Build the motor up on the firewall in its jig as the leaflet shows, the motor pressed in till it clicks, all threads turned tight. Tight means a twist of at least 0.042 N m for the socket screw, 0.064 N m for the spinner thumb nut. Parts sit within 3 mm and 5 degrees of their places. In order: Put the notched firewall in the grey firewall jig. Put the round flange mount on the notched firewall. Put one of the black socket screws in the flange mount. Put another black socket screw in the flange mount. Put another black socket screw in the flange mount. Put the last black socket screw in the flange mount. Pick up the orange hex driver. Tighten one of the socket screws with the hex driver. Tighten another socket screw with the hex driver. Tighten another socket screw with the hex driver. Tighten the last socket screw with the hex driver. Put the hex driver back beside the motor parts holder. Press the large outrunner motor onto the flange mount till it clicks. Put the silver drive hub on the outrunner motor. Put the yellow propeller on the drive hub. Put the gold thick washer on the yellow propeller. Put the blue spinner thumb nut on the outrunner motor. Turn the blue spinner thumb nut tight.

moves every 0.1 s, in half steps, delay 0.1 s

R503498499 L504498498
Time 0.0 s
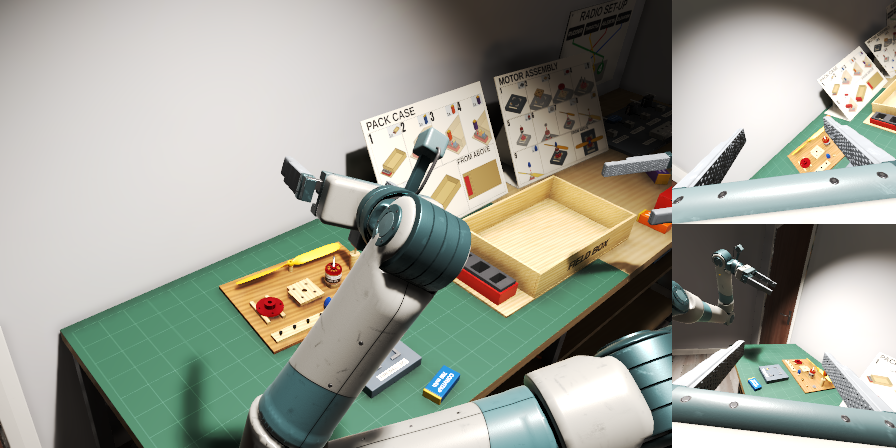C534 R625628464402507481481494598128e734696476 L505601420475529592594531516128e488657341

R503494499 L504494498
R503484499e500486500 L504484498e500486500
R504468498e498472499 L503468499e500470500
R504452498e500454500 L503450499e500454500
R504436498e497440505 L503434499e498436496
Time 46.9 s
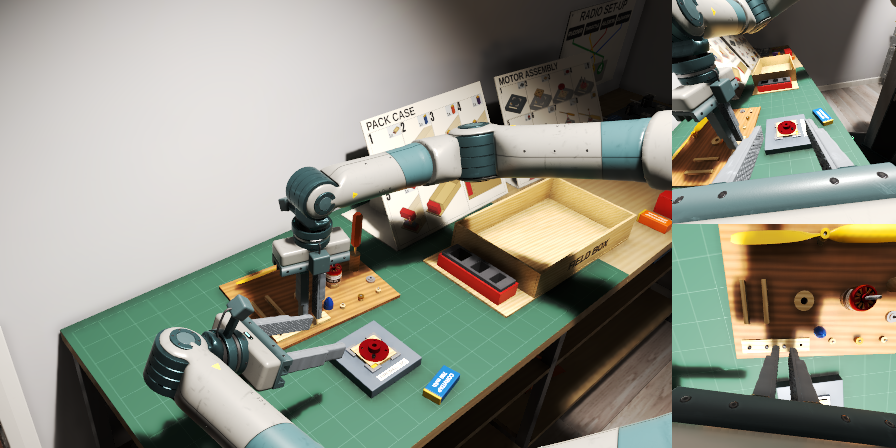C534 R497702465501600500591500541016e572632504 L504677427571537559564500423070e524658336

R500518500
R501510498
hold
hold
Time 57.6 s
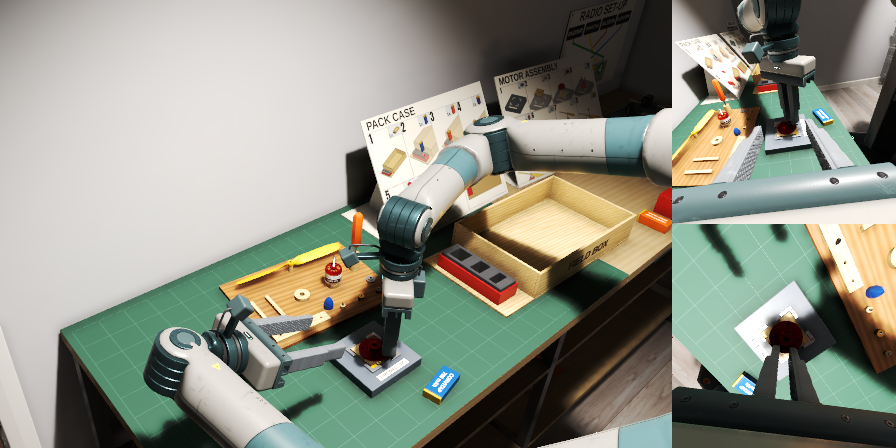C534 R532701446500600500508500600015e583633514 L504677427571537559564500423070e524658336

R501470498
R497466501500498500500
R472470510500492500500
R445482521500484500500
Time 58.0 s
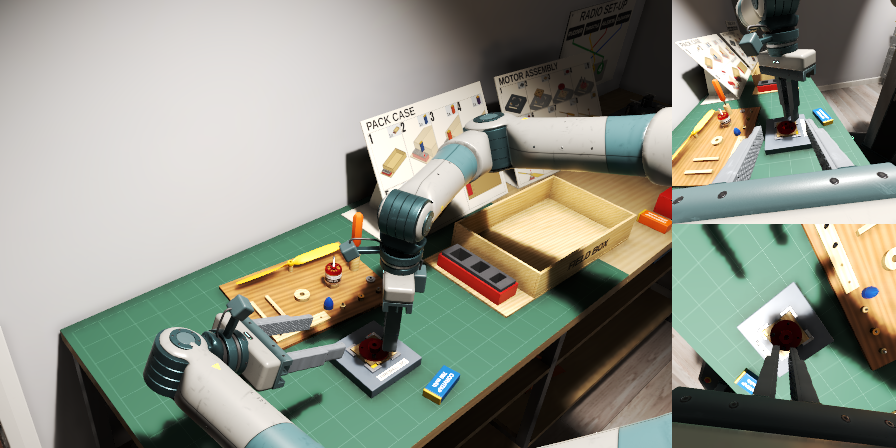C534 R531696446500600500507500600015e582630514 L504677427571537559564500423070e524658336

R413494534500478500500
R393500542500476500500
R381502546500474500500
R378502546500474500500
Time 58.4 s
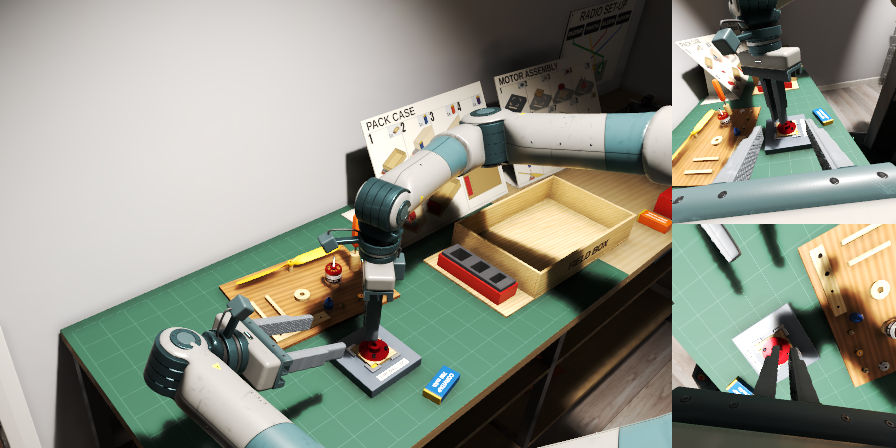C534 R517696452501600500495500600015e577627511 L504677427571537559564500423070e524658336

R377502548502474501500
R378502546501474503500
R393502542501474503500
R415502535501476503500
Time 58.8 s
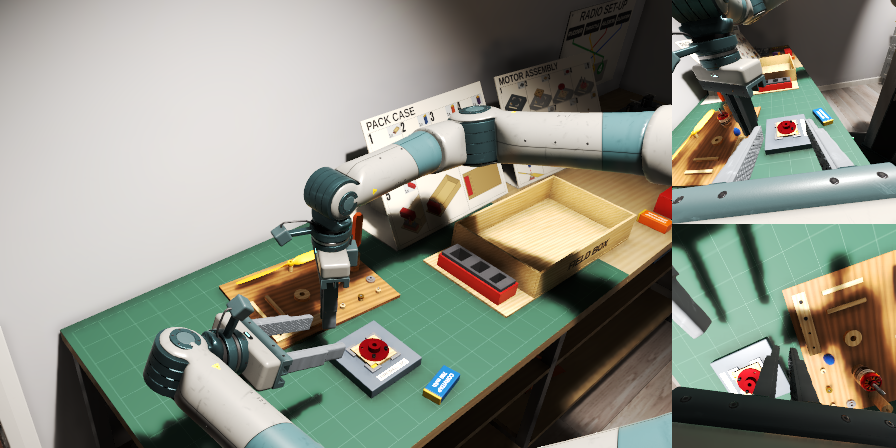C534 R498697459502600499481501598015e570624505 L504677427571537559564500423070e524658336

R445510521501482503500
R473518511
R491520503
R499516502
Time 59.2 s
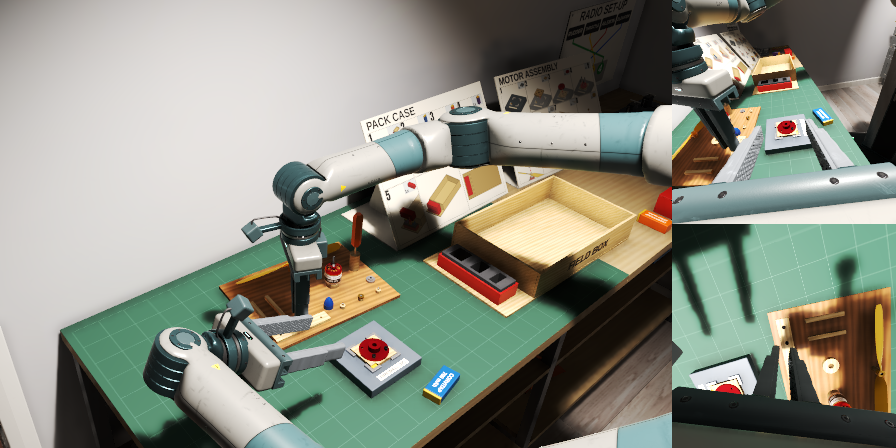C534 R492698462501600499474501597015e567624501 L504677427571537559564500423070e525658336

hold
hold
hold
hold
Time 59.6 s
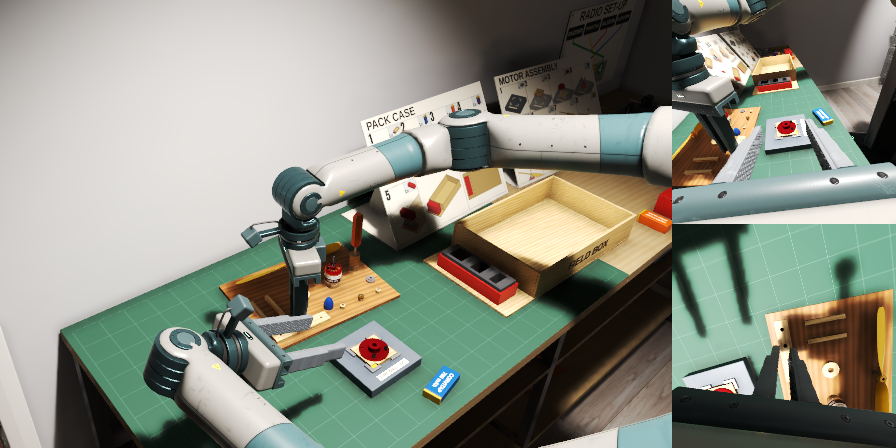C534 R491700462500600500474500596015e567625501 L504677427571537559564500423070e525658336

R501510498
R498520499
R498526499
R497524501
R500518500
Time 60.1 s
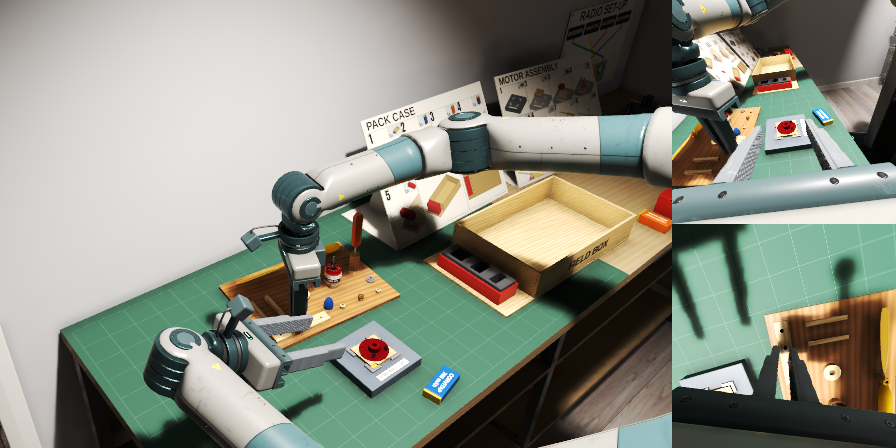C534 R491703462501600500474500596015e567626500 L504677427571537559564500423070e525658336

hold
R503506499
hold
hold
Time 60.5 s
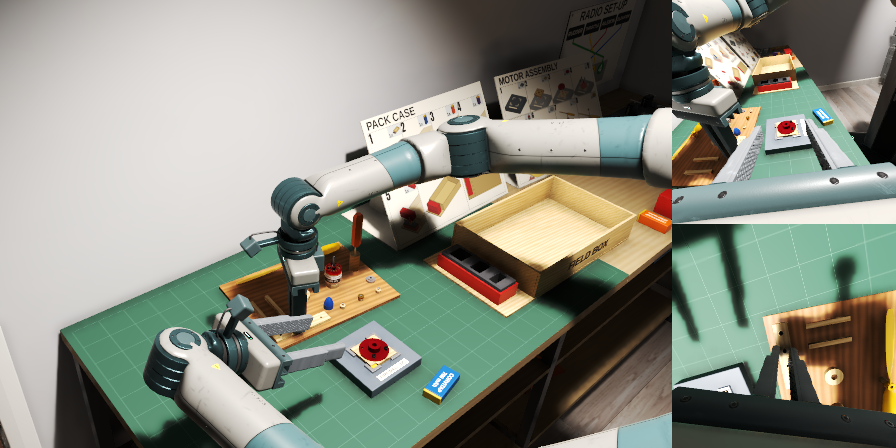C534 R491705462500600500474500596015e567627500 L504677427571537559564500423070e525658336

hold
R501498498500500500495
hold
R501498498500500500497
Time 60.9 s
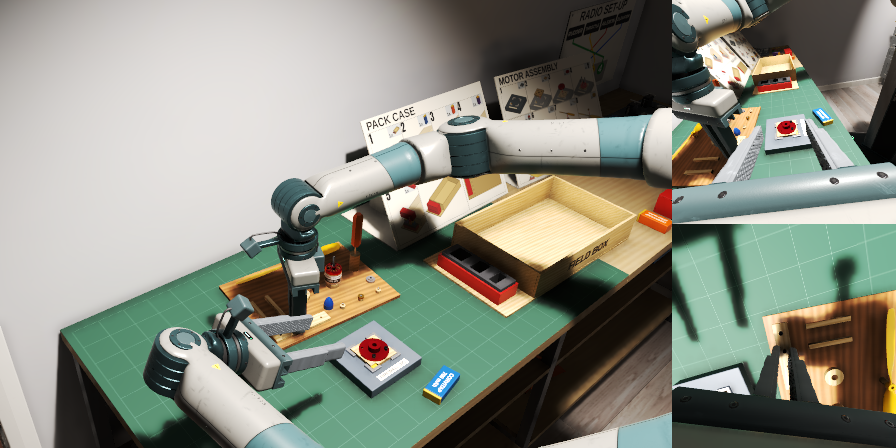C534 R491705462500600500474500596010e567627500 L504677427571537559564500423070e525658336

hold
R503496499500500500497
hold
hold
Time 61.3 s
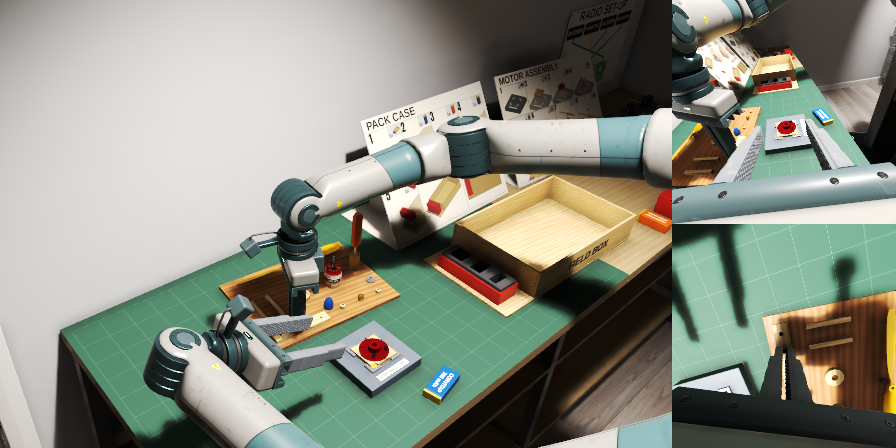C534 R491705462501600500474500596005e567627500 L504677427571537559564500423070e525658336

R502494501500500500504
R502488501
R502482501
R501472498
